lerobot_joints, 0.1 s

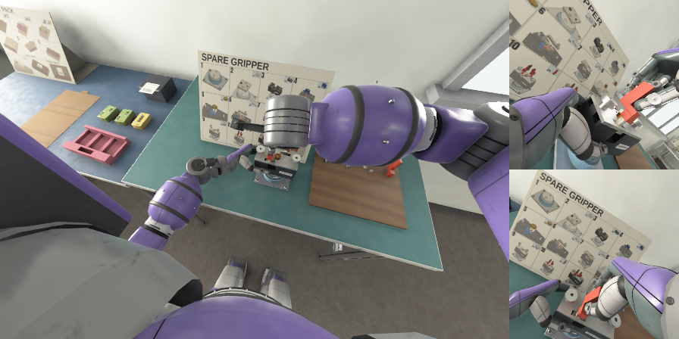R joints 85 20 -93 121 37 -97 105, 379 40 1014, -1 7 -100, 100 -7 -2, 6, tips 15 32 124, 16 62 125, 7 45 63, -10 43 56. L joints 2 15 -6 96 97 -47 -5, 380 46 920, -3 -98 -19, -100 4 0, 50, tips 16 -14 124, 22 -79 126, 4 -79 125, -13 -79 121. Torso joints 524. Base. Head 15 61. Camera 85 17 1402, 47 13 -87, 26 -97 0
{"right_j1.pos": 85.0, "right_j2.pos": 19.5, "right_j3.pos": -92.6, "right_j4.pos": 121.5, "right_j5.pos": 37.2, "right_j6.pos": -97.1, "right_j7.pos": 104.7, "right_grip.pos": 7, "right_thumb_x.pos": 15.4, "right_thumb_y.pos": 31.7, "right_thumb_z.pos": 124.1, "right_index_x.pos": 15.6, "right_index_y.pos": 61.8, "right_index_z.pos": 124.8, "right_middle_x.pos": 6.6, "right_middle_y.pos": 44.6, "right_middle_z.pos": 63.2, "right_ring_x.pos": -10.1, "right_ring_y.pos": 43.3, "right_ring_z.pos": 55.6, "left_j1.pos": 2.0, "left_j2.pos": 15.1, "left_j3.pos": -5.6, "left_j4.pos": 95.8, "left_j5.pos": 96.6, "left_j6.pos": -47.4, "left_j7.pos": -5.5, "left_grip.pos": 52, "left_thumb_x.pos": 15.6, "left_thumb_y.pos": -13.9, "left_thumb_z.pos": 124.2, "left_index_x.pos": 22.3, "left_index_y.pos": -78.5, "left_index_z.pos": 125.6, "left_middle_x.pos": 4.5, "left_middle_y.pos": -79.0, "left_middle_z.pos": 125.2, "left_ring_x.pos": -12.9, "left_ring_y.pos": -78.6, "left_ring_z.pos": 121.0, "t1.pos": 524.1, "forward.pos": 0.0, "left.pos": 0.0, "turn_left.pos": 0.0, "pan.pos": 15.0, "tilt.pos": 61.0}

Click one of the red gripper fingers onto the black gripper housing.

{"right_j1.pos": 84.5, "right_j2.pos": 19.4, "right_j3.pos": -93.0, "right_j4.pos": 121.1, "right_j5.pos": 36.5, "right_j6.pos": -96.8, "right_j7.pos": 104.8, "right_grip.pos": 0, "right_thumb_x.pos": 16.1, "right_thumb_y.pos": 43.0, "right_thumb_z.pos": 120.8, "right_index_x.pos": 17.2, "right_index_y.pos": 51.4, "right_index_z.pos": 121.5, "right_middle_x.pos": 6.6, "right_middle_y.pos": 44.7, "right_middle_z.pos": 63.2, "right_ring_x.pos": -10.1, "right_ring_y.pos": 43.4, "right_ring_z.pos": 55.5, "left_j1.pos": 2.0, "left_j2.pos": 15.1, "left_j3.pos": -5.6, "left_j4.pos": 95.8, "left_j5.pos": 96.4, "left_j6.pos": -47.4, "left_j7.pos": -5.5, "left_grip.pos": 36, "left_thumb_x.pos": 16.1, "left_thumb_y.pos": -50.9, "left_thumb_z.pos": 114.2, "left_index_x.pos": 21.1, "left_index_y.pos": -57.5, "left_index_z.pos": 121.5, "left_middle_x.pos": 3.7, "left_middle_y.pos": -68.2, "left_middle_z.pos": 123.1, "left_ring_x.pos": -12.8, "left_ring_y.pos": -72.6, "left_ring_z.pos": 119.9, "t1.pos": 523.9, "forward.pos": 0.0, "left.pos": -0.1, "turn_left.pos": 0.0, "pan.pos": 15.0, "tilt.pos": 61.0}
